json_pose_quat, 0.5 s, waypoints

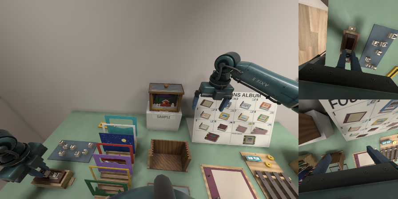R 517 -219 251, 0 0 -100, 0 -100 0, 110. L 240 447 99, 1 0 -100, 100 3 1, 14. Base. Camera 115 9 591, 79 8 -61, 10 -99 0
{"right": {"position": [0.517, -0.219, 0.251], "rotation": [0.000, -1.000, 0.000, 0.000], "gripper": 0.110}, "left": {"position": [0.240, 0.447, 0.099], "rotation": [0.002, 0.697, 0.717, 0.003], "gripper": 0.014}, "base": [0.000, 0.000, 0.000]}

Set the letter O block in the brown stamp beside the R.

{"left": {"position": [0.241, 0.446, 0.079], "rotation": [0.002, 0.697, 0.717, 0.004], "gripper": 0.009}}
